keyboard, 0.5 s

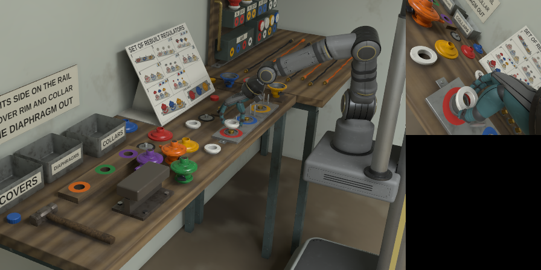R 130 797 1814, 0 100 1, -95 0 30, 47, tips 13 9 105, 20 68 105, 5 68 105. Base. Camera 850, 2 42 91, 100 -4 0

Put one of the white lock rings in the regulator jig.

> f17 w2 x15
